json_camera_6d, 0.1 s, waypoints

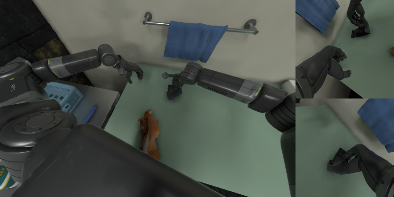R 169 -65 623, 1 61 79, 4 -79 61, 3, tips 15 40 123, 20 58 126, 4 59 126, -13 52 122, -28 54 109. L -76 -116 614, 1 55 83, -85 44 -28, 46, tips 15 -16 124, 21 -77 125, 4 -77 125, -13 -78 121, -28 -80 109. Base. Head 26 54. Camera 577, -1 -55 -83
{"right": {"position": [0.169, -0.065, 0.623], "rotation": [-0.999, -0.022, 0.031, 0.037, -0.792, 0.610], "gripper": 0.003, "thumb": [0.015, 0.040, 0.123], "index": [0.020, 0.058, 0.126], "middle": [0.004, 0.059, 0.126], "ring": [-0.013, 0.052, 0.122], "little": [-0.028, 0.054, 0.109]}, "left": {"position": [-0.076, -0.116, 0.614], "rotation": [0.519, 0.708, -0.479, -0.855, 0.439, -0.278], "gripper": 0.046, "thumb": [0.015, -0.016, 0.124], "index": [0.021, -0.077, 0.125], "middle": [0.004, -0.077, 0.125], "ring": [-0.013, -0.078, 0.121], "little": [-0.028, -0.080, 0.109]}, "base": [0.000, 0.000, 0.000], "head": [0.449, 0.949]}

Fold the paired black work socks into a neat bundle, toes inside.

{"right": {"position": [0.178, -0.085, 0.655], "rotation": [-0.972, -0.187, 0.142, 0.234, -0.718, 0.655], "gripper": 0.000, "thumb": [0.018, 0.065, 0.112], "index": [0.020, 0.041, 0.119], "middle": [0.004, 0.048, 0.122], "ring": [-0.013, 0.051, 0.121], "little": [-0.027, 0.054, 0.109]}, "left": {"position": [-0.077, -0.115, 0.613], "rotation": [0.520, 0.706, -0.481, -0.854, 0.444, -0.272], "gripper": 0.046, "thumb": [0.015, -0.017, 0.124], "index": [0.021, -0.077, 0.125], "middle": [0.004, -0.076, 0.125], "ring": [-0.013, -0.077, 0.122], "little": [-0.028, -0.080, 0.109]}, "base": [0.000, 0.000, 0.000], "head": [0.446, 0.949]}
